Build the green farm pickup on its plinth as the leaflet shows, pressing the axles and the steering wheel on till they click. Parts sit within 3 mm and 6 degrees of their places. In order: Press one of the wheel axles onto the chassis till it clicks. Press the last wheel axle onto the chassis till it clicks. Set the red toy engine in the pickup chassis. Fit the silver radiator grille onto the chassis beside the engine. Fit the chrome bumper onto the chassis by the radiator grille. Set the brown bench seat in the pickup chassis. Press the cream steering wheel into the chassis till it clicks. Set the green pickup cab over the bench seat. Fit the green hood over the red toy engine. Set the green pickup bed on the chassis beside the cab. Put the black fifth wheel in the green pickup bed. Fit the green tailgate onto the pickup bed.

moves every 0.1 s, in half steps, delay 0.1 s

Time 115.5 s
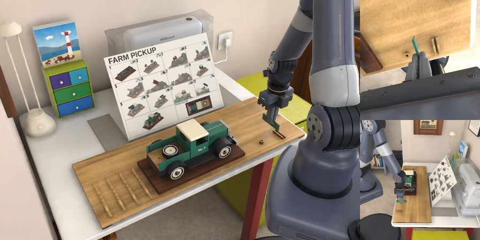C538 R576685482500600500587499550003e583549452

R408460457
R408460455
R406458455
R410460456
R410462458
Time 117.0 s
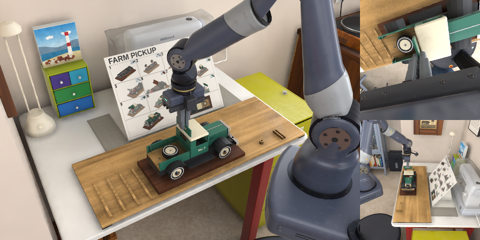C538 R502661448501600501587499550003e557545422

R414536459
R431542470499498502500
R450542479
R474534489
R491524496
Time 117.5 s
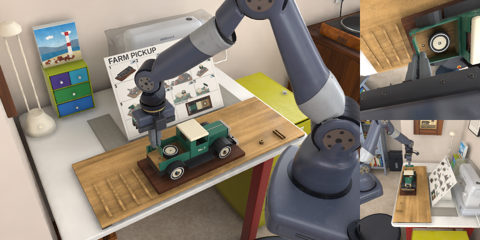C538 R480672438500600501586499550003e539554421

R498512499
hold
hold
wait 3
R504498501
hold
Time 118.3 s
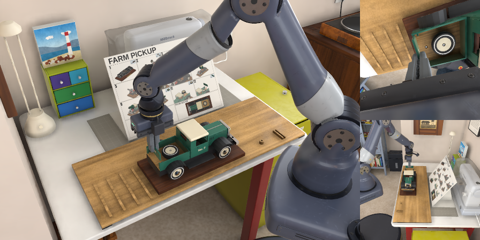C538 R479674438500600501586500550003e537556421

hold
hold
R502500501502500501500
R503504503507502504500
R504506501509502504500
R502504499
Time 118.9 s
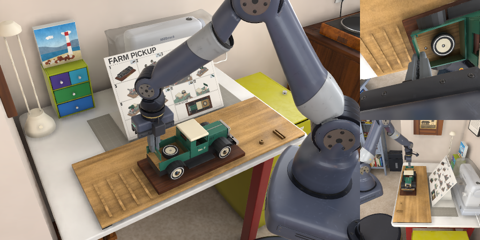C538 R480675438498600504587499550003e537556421

R500502500
R502502501
R504502501
R504502499
R502502499
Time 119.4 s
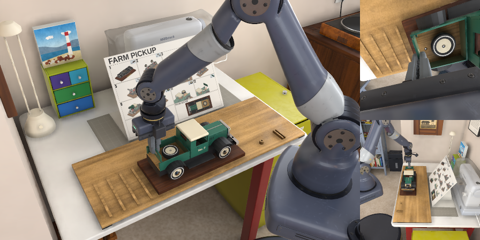C538 R480676438498600505587499550003e537556420

R500502500496500499500
hold
R501502502497498497500
R502504501497500497500
R502508501496500499500
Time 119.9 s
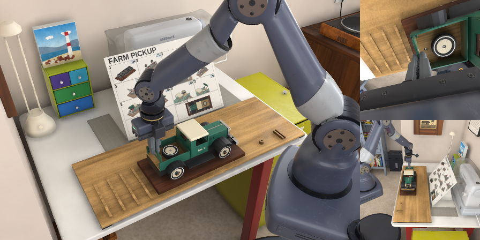C538 R480677438500600503587499550003e536557421

R502508501496500499500
R502510501
R502510501
R502510501
R502510501
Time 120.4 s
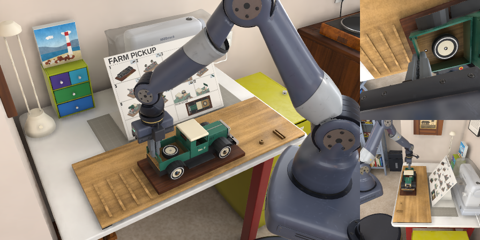C538 R480680438501600500587499550003e534558422

R502510501
R502510501
R502506501
R502502501
R502498501
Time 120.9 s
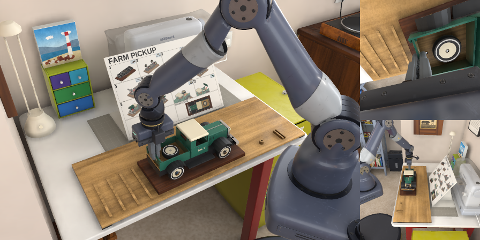C538 R480682438501600501587499550003e532560423

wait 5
R502500501500500500510
hold
hold
hold
R502496501
R502488501
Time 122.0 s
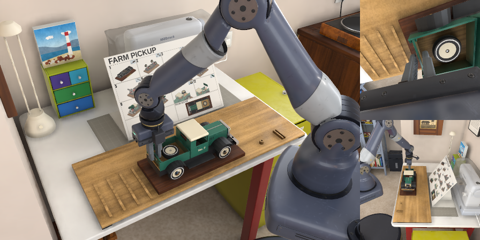C538 R480683438501600501587499550013e532560423

R502476499
R505458497
R512442495
R524426488
R534422482500500500540
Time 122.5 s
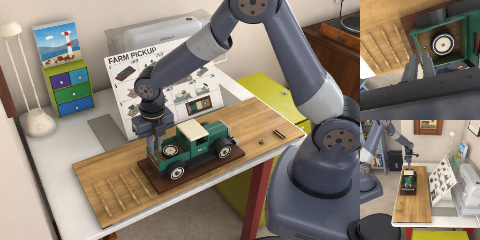C538 R480676438500600501587499550013e538555421

R539426479500500500540
R541434480500498500540
R531452483500498500540
R519470491500500500534
R509486496
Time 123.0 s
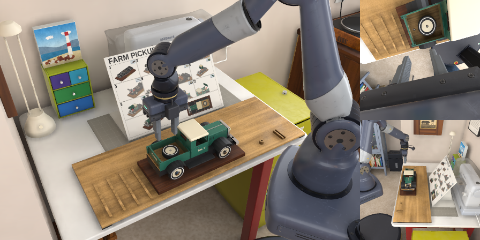C538 R490656432500600501586500550045e554545415

hold
hold
hold
hold
hold
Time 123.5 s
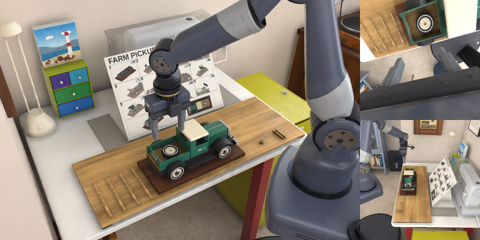C538 R491654432500600501587500550070e556544415

hold
hold
hold
hold
hold
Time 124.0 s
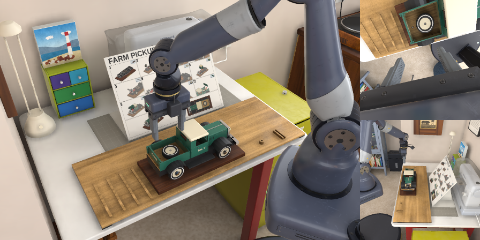C538 R491654432500600501587499550070e556544415

done
